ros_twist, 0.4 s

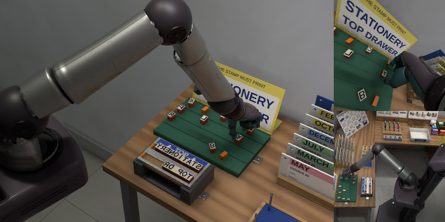R 647 -76 47, 0 0 -100, 99 14 0, 18, tips 15 23 124, 15 70 125, 7 43 74, -10 40 66, -21 39 60. Base. Camera -167 -778 1087, 46 59 -67, 77 -63 -3

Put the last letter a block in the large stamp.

twist: {linear: {x: 0.000, y: 0.001, z: -0.006}, angular: {x: 0.00, y: 0.01, z: 0.00}}
gripper: {position: 0.019}
thumb: {thumb_x: 0.000, thumb_y: 0.000, thumb_z: 0.000}
index: {index_x: 0.000, index_y: 0.000, index_z: 0.000}
middle: {middle_x: 0.000, middle_y: 0.000, middle_z: 0.000}
ring: {ring_x: 0.000, ring_y: 0.000, ring_z: 0.000}
little: {little_x: 0.000, little_y: 0.000, little_z: 0.000}
cmd_vel: {linear: {x: 0.000, y: 0.000}, angular: {z: 0.000}}
